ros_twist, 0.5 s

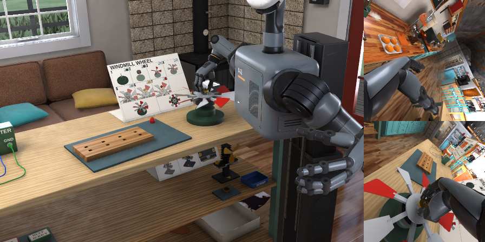R 68 -669 155, 0 0 -100, 97 24 0, 22, tips 16 29 123, 25 68 124, 6 66 124, -13 40 59. L 235 529 409, 89 -45 -1, -42 -84 34, 96, tips 17 13 122, 29 -106 124, 6 -107 125, -18 -107 121. Base. Camera 623 1163 772, -21 -90 -38, -97 24 -3

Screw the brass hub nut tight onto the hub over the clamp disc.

right_twist: {linear: {x: 0.003, y: 0.002, z: -0.001}, angular: {x: 0.01, y: 0.01, z: -1.95}}
right_gripper: {position: 0.007}
right_thumb: {thumb_x: -0.003, thumb_y: -0.020, thumb_z: 0.010}
right_index: {index_x: 0.000, index_y: 0.009, index_z: 0.003}
right_middle: {middle_x: 0.000, middle_y: 0.009, middle_z: 0.005}
right_ring: {ring_x: 0.000, ring_y: 0.002, ring_z: -0.001}
left_twist: {linear: {x: 0.000, y: 0.000, z: 0.000}, angular: {x: 0.00, y: 0.00, z: 0.00}}
left_gripper: {position: 0.096}
left_thumb: {thumb_x: 0.000, thumb_y: 0.000, thumb_z: 0.000}
left_index: {index_x: 0.000, index_y: 0.000, index_z: 0.000}
left_middle: {middle_x: 0.000, middle_y: 0.000, middle_z: 0.000}
left_ring: {ring_x: 0.000, ring_y: 0.000, ring_z: 0.000}
cmd_vel: {linear: {x: 0.000, y: 0.000}, angular: {z: 0.000}}
